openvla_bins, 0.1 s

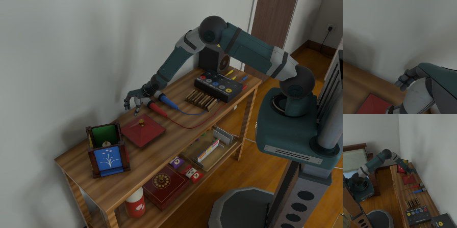R -194 -18 1400, -25 85 46, -67 -50 55, 46, tips 15 17 125, 24 77 126, 6 77 125. Camera 1052, -1 -73 -68

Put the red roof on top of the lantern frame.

132 130 126 128 128 128 122 128 128 128 128 128 128 128 128 128
